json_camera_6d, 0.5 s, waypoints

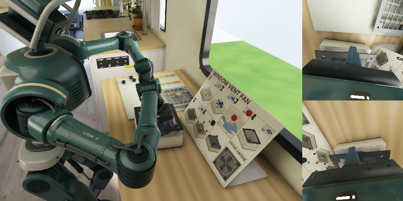R 43 130 834, 22 80 56, -96 26 0, 0. L 9 14 1005, 21 77 60, 96 -26 0, 0. Base. Camera 1543, 0 -83 -56
{"right": {"position": [0.043, 0.130, 0.834], "rotation": [0.147, 0.540, -0.829, -0.965, 0.263, 0.001], "gripper": 0.000}, "left": {"position": [0.009, 0.014, 1.005], "rotation": [-0.157, -0.580, 0.799, 0.965, -0.264, -0.002], "gripper": 0.000}, "base": [0.000, 0.000, 0.000]}

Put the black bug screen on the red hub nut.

{"right": {"position": [0.042, 0.136, 0.846], "rotation": [0.157, 0.559, -0.814, -0.964, 0.268, -0.002], "gripper": 0.000}, "left": {"position": [0.011, 0.027, 1.005], "rotation": [-0.147, -0.564, 0.813, 0.964, -0.264, -0.009], "gripper": 0.000}, "base": [0.000, 0.000, 0.000]}
